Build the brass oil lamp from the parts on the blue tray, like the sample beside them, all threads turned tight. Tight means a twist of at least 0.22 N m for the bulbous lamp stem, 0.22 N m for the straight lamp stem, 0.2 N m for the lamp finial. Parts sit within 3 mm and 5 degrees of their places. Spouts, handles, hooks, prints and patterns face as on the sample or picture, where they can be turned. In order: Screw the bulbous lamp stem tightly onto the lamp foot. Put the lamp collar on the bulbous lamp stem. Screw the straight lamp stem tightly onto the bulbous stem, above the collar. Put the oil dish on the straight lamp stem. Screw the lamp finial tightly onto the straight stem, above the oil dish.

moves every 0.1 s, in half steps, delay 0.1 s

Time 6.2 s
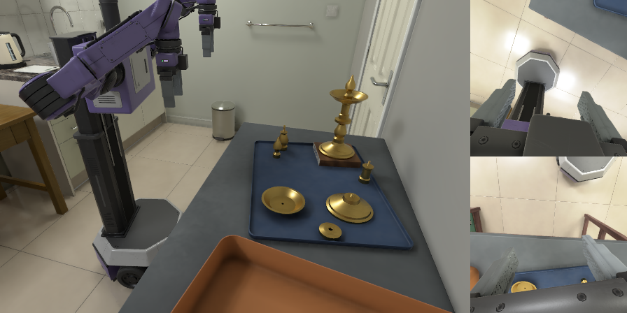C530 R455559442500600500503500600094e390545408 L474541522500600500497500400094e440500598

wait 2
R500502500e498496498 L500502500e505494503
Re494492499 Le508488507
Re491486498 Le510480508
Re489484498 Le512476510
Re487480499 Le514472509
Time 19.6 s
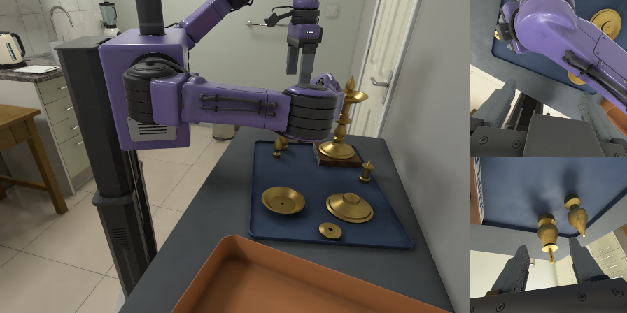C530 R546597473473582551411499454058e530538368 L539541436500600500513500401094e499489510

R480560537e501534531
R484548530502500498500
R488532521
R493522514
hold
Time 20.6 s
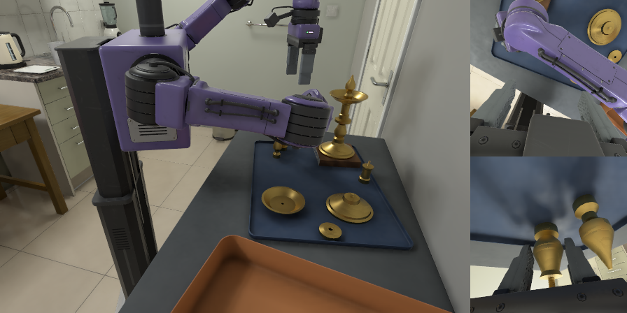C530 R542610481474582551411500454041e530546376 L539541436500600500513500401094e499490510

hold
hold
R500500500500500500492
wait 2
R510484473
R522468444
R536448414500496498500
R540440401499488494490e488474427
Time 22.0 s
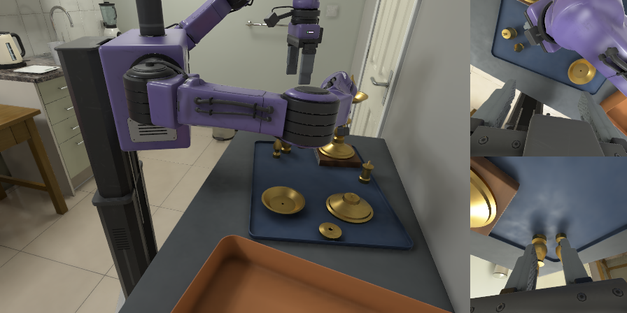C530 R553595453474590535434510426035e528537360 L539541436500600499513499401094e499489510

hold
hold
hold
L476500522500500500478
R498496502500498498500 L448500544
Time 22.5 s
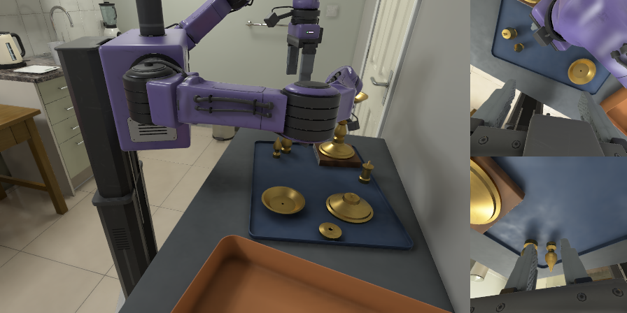C530 R555594449474592529445510417035e528535360 L539541437500600500513500401094e499489510

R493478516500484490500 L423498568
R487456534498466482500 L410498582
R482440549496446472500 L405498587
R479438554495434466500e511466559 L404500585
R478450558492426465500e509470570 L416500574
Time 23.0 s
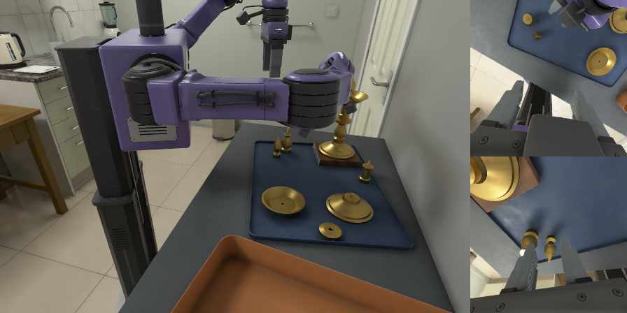C530 R552585456481596520473515405035e530529367 L519541454501600499513499401072e490488533

R477468562491424467523e507480578 L431500558
R476500567488422472500e506494591 L459498536
R476526567486424474500e503512589
R479544560485436479500e499522580
R483544551488450484500
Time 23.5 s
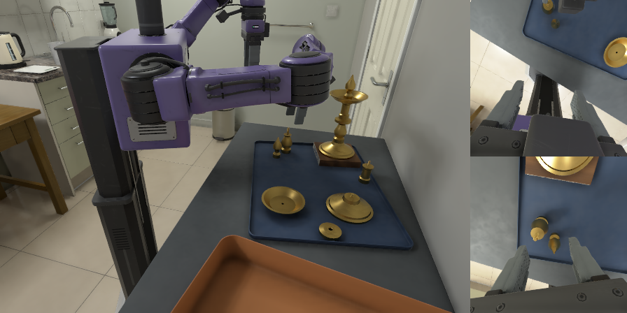C530 R547585471496600503534504406058e531529387 L510541463500600499513499401072e484488542

R488530531494472491500 L500502498
R493512514497488497500
hold
hold
hold
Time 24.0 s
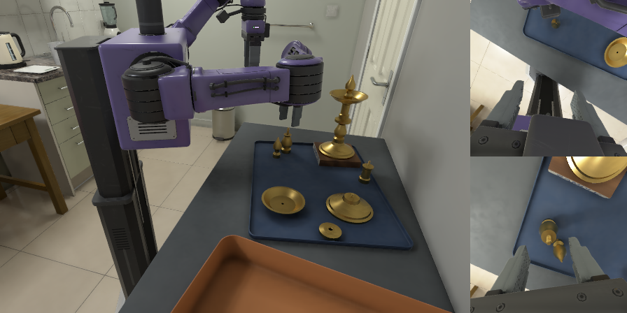C530 R545589475500600500546500411058e530531392 L510541462500600500513500401072e484489542

R502528500502500500500
R500556500
R500580498
R500582500e499550504
R502572500
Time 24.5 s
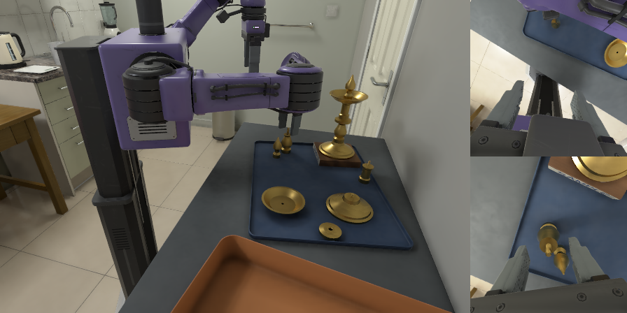C530 R546601475500600500546500411058e530537392 L510541462500600500513500401072e484489542

R500560500
R500540500
R498528500
hold
hold
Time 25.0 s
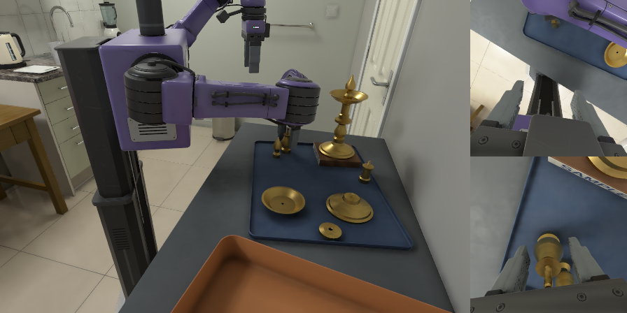C530 R546610475500600500546500411058e530542393 L510541462500600500513500401072e484489542

hold
R500500500500500500477
hold
hold
hold
R500500500500500500492
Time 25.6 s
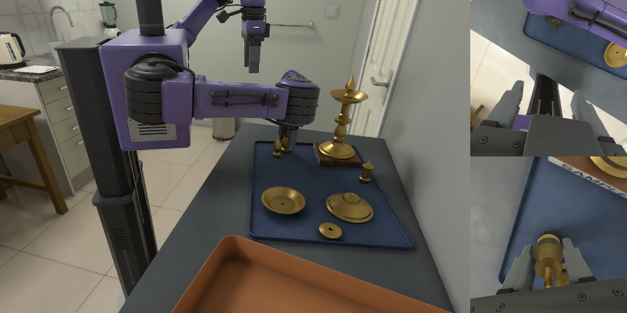C530 R545610475500600500546500411041e530542393 L510541462500600500513500401072e484489542

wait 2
R500470500500496500500
R502438498500490500500e503472493
R507404486500484500500e505456478 Le498498500
R512394469500480500500e508456463 L501502496
R520404440500476500500 L516520480495506497500
R529418420500474500500 L538538459492514492500
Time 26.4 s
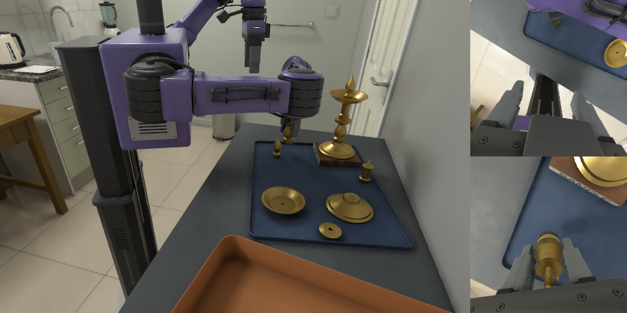C530 R547597472500600500554500416041e531536390 L510541462500600499513499401072e484489542

R539440399500472500500 L558562440487522487500
R544452392500470500500e493488405 L568572430482526482500
R543464388500468500500e490502408 L572574427479530480500e552546474
R541474389498468500500e484508409 L568572430478532476500
R542484386498468500500e481510412 L565564432480532474500
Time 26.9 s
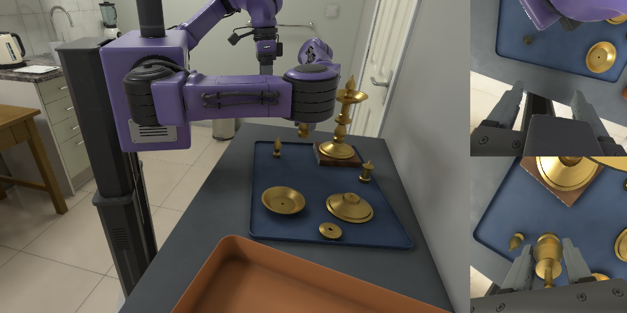C530 R556583448500600501573500432041e530532366 L524556448510599487493487401072e496497535

R542498384498468500500e478518419 L561566435482532473500
R544508386498468500500 L561560435481532471500
R542520386498470500500 L560560438483530471500
R541528389500470500500 L558558440483530469500
R539534391500472500500e466536438 L556556440485530469500
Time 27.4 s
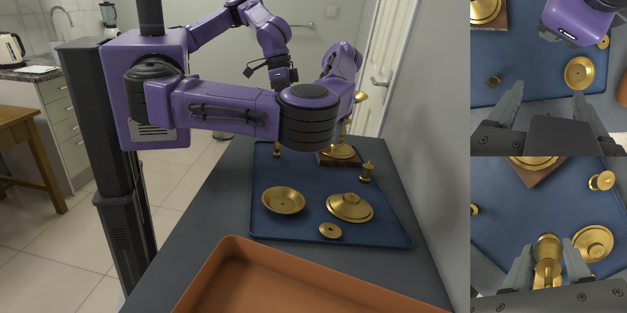C530 R565583425500600500587500450041e525535351 L537569435523593471468479408072e503505531

R538540395500474500500 L558556440485528469500
R539542397498478500500 L558556440486528466500
R535538410498482500500 L560558439486526466500
R527528428500486500500 L562560439488526464500
R515514458 L564560437488526464500
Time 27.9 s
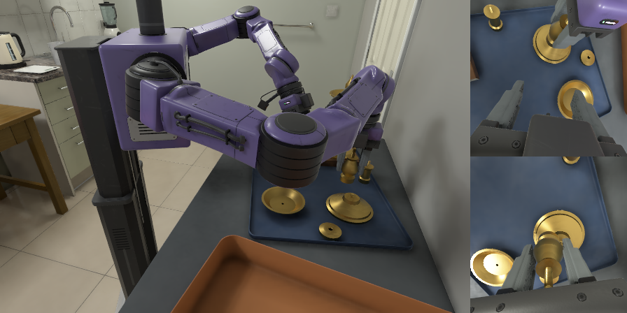C530 R574593401500600500595500468041e517542339 L551582421537581455444480420072e510515524

R506504480 L563564435490524463500e524576452
L567566432490522463500e521584446
L569568431492520465500e518590441
R498496502 L562560437493516469500
L550550448495512477500
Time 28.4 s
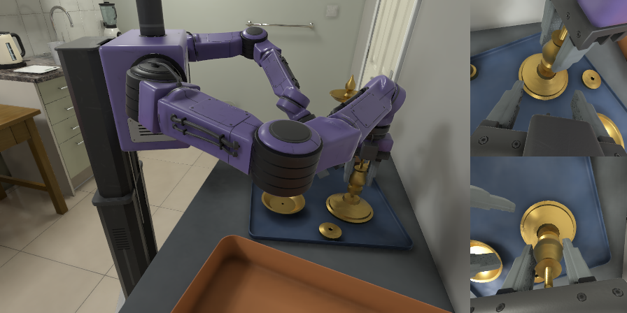C530 R576595395500600500596500471041e515543337 L568599404548564440425495434072e515535510

L530530469497506484500
L514512489
L502502500
hold
hold
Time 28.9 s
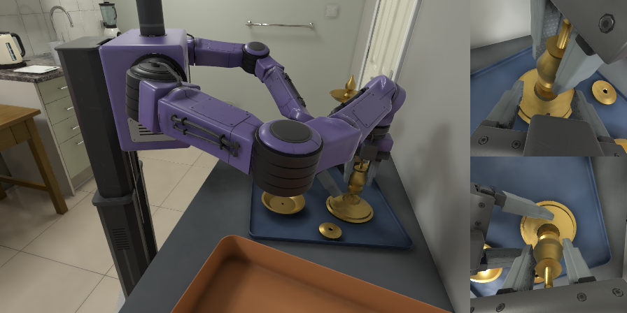C530 R576595395500600500596500471041e515543337 L573604399551559437422500437072e515541505

R498500500 L500510500
R498504500498500498500 L500522500
R498508500 L500530500
R498510502 L500528500
R500510502 L502524500
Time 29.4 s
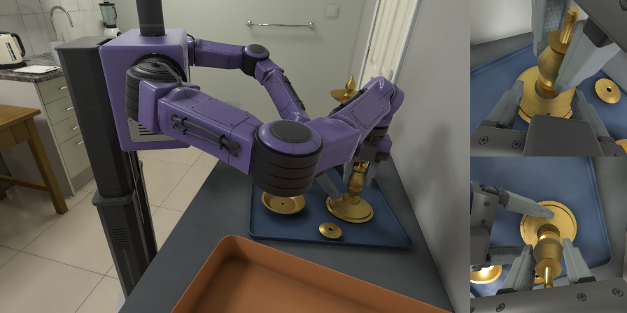C530 R576596395500600500596500471041e515544337 L573608399551559437422500437072e515543505

R500508500 L500520498
R500508500 L500512498
R498508498500506500500
R500506498500544500500e500502500
R500502498500588500500 L500510500500500502500
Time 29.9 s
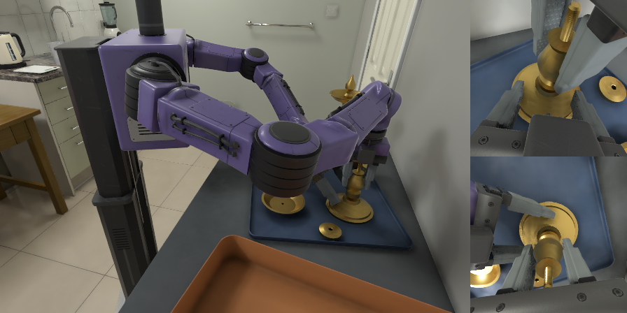C530 R575599396501600499595499470041e516544337 L573610398551558437422500437072e515546504

R500500500502618500500
R500500500502628500500e499484496
R500500500500630500500
R498500500500630500500
R498500500500630500500e500484498
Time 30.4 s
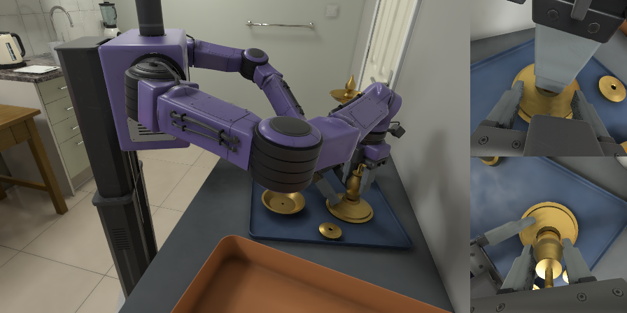C530 R576599395501600500541499409041e516542337 L573610398551558437422500437072e515546504

R498500502500628500500
R498500502500628500500
R498500502502628500500e502486502
R498500502502630500500
R498500502502630500500
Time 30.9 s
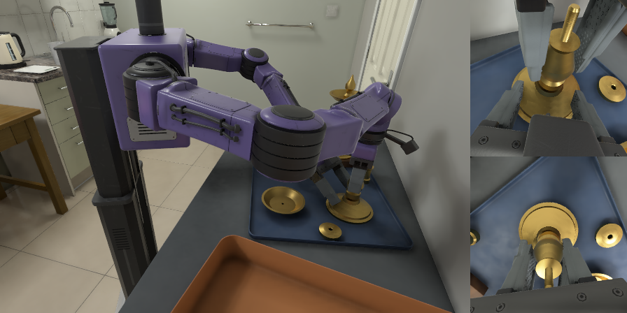C530 R576599395501600499444500417041e516537337 L573610398551558437422500437072e515546504

R498500502502630500500e500484498
R498500502502628500500
R498500502502628498500
R500500502502628498500e500482500
R500500502502630498500
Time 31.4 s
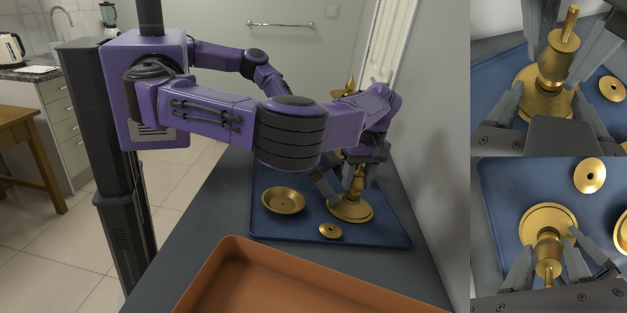C530 R575599395500600499400500504041e517533337 L573610398551558437422500437072e515546504

R500500502502630498500
R500500502500630498500e498480500
R500500502500628498500
R500500502500628498500
R500500502498628498500e501482504
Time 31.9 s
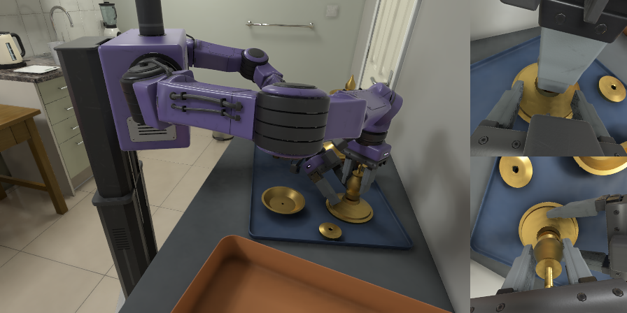C530 R575599395500600500452500588041e517529338 L573610398551558437422500437072e515546504

R500500502498630498500
R500498502498630500500
R500498502498630500500e502474510
R500498502498628500500
R500498500500628500500e502476510
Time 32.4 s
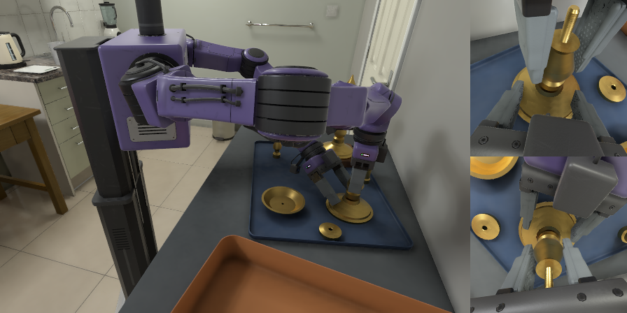C530 R575599395500600500558500581041e517523339 L573610398551558437422500437072e515546504

R500498500500628500500
R500498500500630500500e503476512
R500498500500622500500
R500498500500584500500
R500498500500540500500
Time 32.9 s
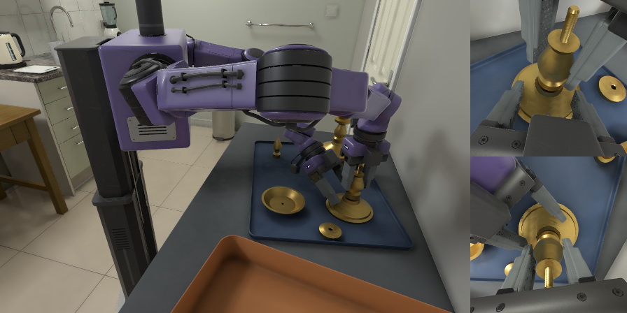C530 R575599395500600500600500496041e517517342 L573610398551558437422500437072e515546504

hold
hold
hold
R500500500500500500510
hold
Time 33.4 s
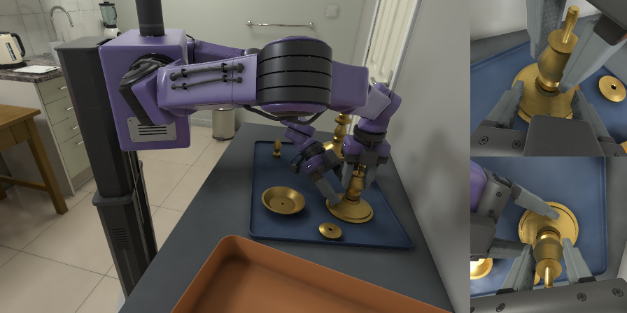C530 R575599395500600500599500487049e517517342 L573610398551558437422500437072e515546504

hold
hold
R502502500500476500500
R502502500500432500500
R500502500500394502500
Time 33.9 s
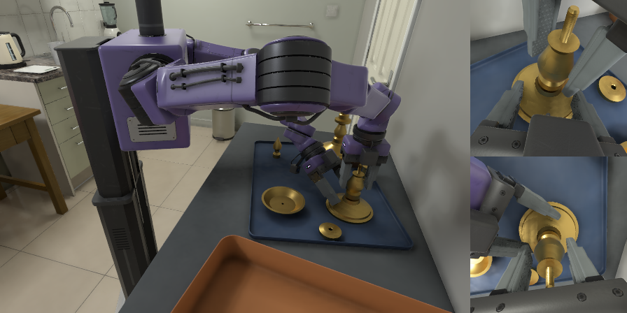C530 R575599396501600500600499502051e517517341 L573610398551558436422500437072e515546504

R502502500500378502500e500524490
R502502500500374500500
R502502500500374500500e500528490
R502502500498372500500
R502502500498372500500e501526494
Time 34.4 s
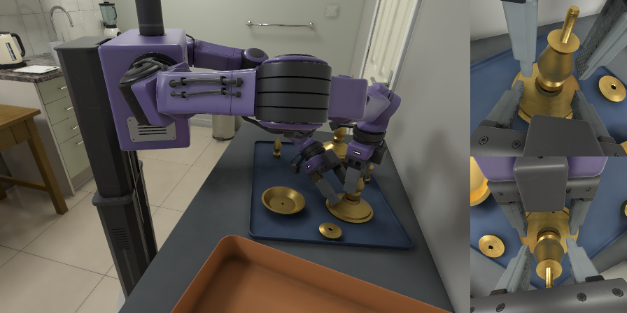C530 R575599396500600500553500585051e517523339 L573610398551558437422500437072e515546504

R502500500500372500500
R502502500500374502500e498524492
R502502500500374502500
R502502500498374500500e499524494
R502502500498374500500
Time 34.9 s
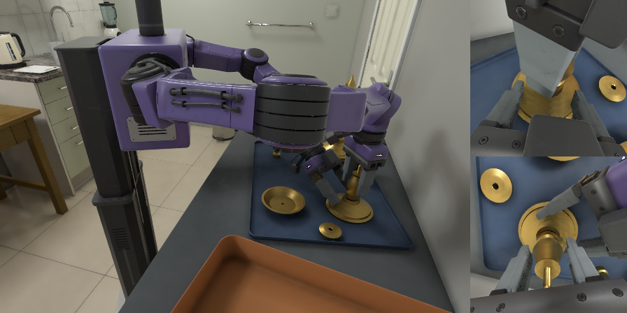C530 R575599396500600500465500594051e517527338 L573610398551558437422500437072e515546504

R502502500498372500500e496524493
R502502498500372502500
R502500500500374502500
R502500500500374502500e500520498
R502500500500374500500
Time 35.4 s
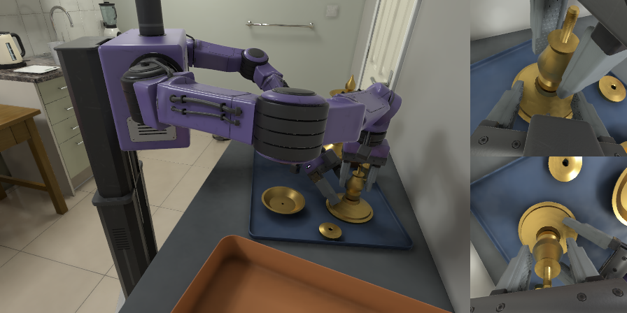C530 R575599395500600500402500520051e516531337 L573610398551558437422500437072e515546504

R502504500500372500500
R502502500500372500500e498520498 Le499502496
R500502500500372500500
R502502500500374500500e500522500
R502502500500374500500
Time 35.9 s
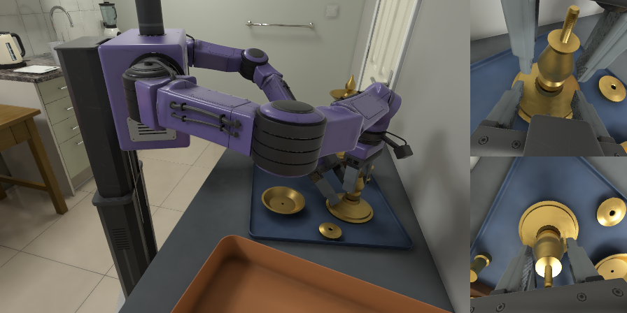C530 R575599396500600500439500421051e516537337 L573610398551558436422500437072e515546504

R502502500500374500500e498520498
R502500500500372500500
R502502500498372500500e498522500
R502502500498398500500
R502502500500440500500
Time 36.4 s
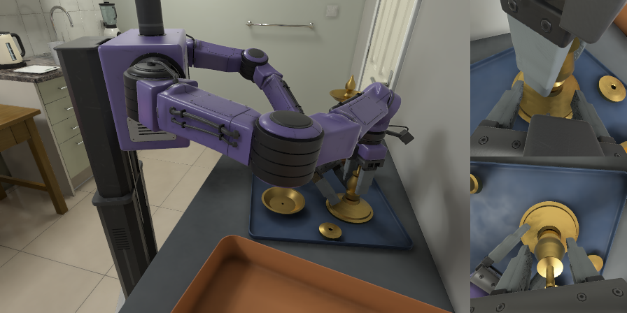C530 R575599396501600499524499403051e516540337 L573610398551558437422500437072e515546504

hold
hold
R502502500500502502484
R502502500
hold
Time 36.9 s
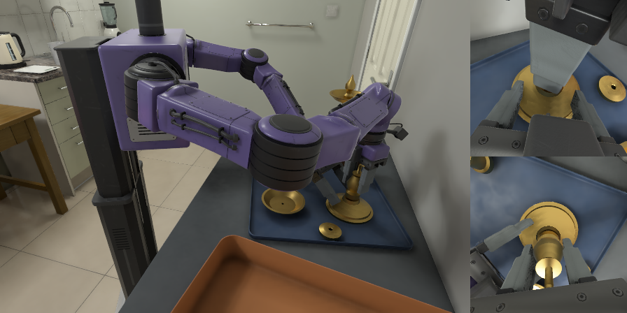C530 R575599395500600500540499408041e516541337 L573610398551558437422500437072e515546504

R500502502500500500500
R500502502500524500492
R500502502500566500500
R500502502500604500500e502488502
R500502502500622500500
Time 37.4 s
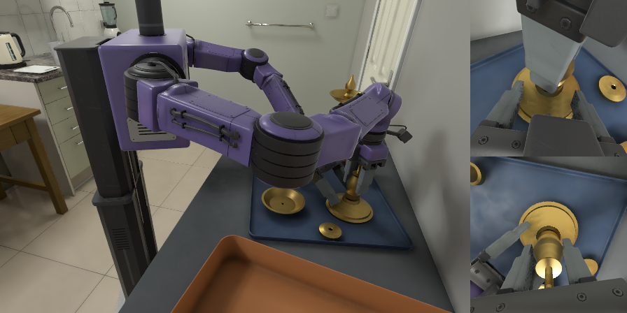C530 R575599395500600499517499401041e516540337 L573610398551558437422500437072e515546504

R500500502500626500500
R500500502500628500500e502482502
R500500502500628500500
R500500502500628498500e500484500
R500500500500628498500
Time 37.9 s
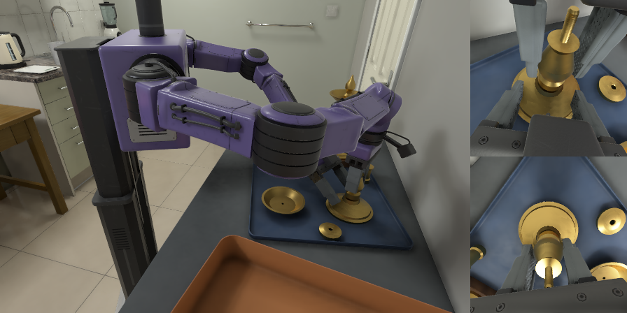C530 R575599395500600499427499432041e516537337 L573610398551558437422500437072e515546504

R500500500502628498500e500482500
R500500500502628498500
R500500500502626498500e500488500
R500500500502626498500
R500500500500628498500
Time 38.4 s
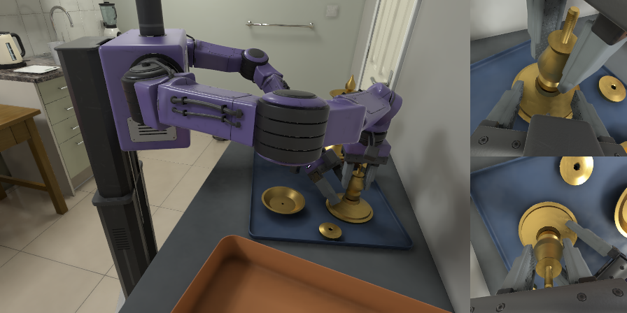C530 R575599395499600499403500525041e517532337 L573610398551558437422500437072e515546504

R500500500500628498500e500482502
R500500500500628498500
R500500500500628498500
R500500500498628498500e501476506
R500500500498628500500
